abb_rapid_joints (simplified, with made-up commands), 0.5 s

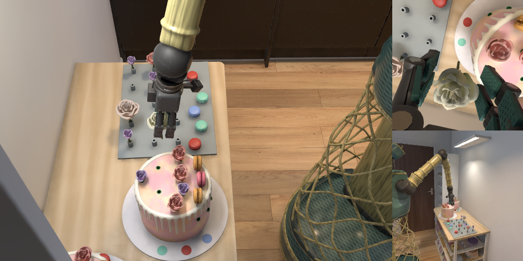R joints 140 18 -1 117 -51 -21 68, 665 -353 249, 11 -8 -99, 55 83 0, 60. Torso joints 802. Camera 1009 277 1169, -34 -49 -80, -82 58 0
MoveAbsJ [139.8,18.4,-1.1,117.2,-51.4,-20.7,68.3], v10, fine, tool0;
g_MoveTo 60.4;
Set_torso [801.9];

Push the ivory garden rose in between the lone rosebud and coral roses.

MoveAbsJ [137.8,14.9,5.7,111.7,-46.8,-25.7,69.9], v200, fine, tool0;
g_MoveTo 60.1;
